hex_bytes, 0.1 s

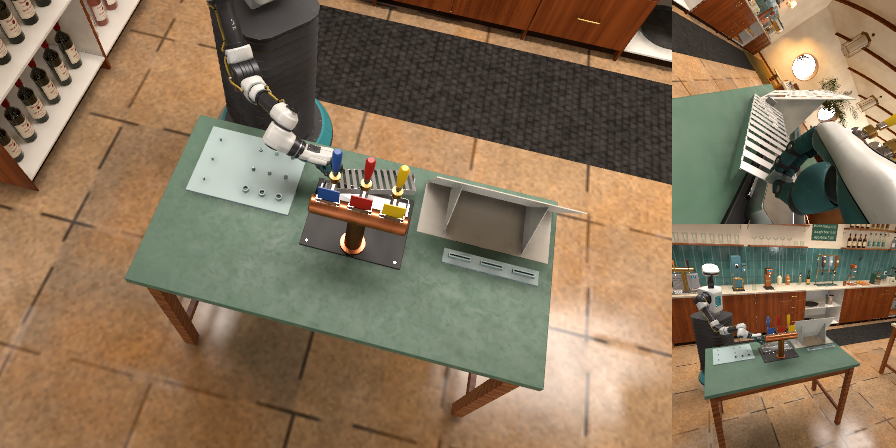R 80 1502 938, 42 83 -37, 90 -43 4, 0, tips 13 40 124, 24 53 125, 7 56 126, -10 42 57, -21 41 51. Base. Camera 1552, 5 89 45, 100 -6 0

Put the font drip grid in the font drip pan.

7EC8077ED78A85183EFFF80981A7F37FD7F47FA7FA7F27F6800800800800800800800800800
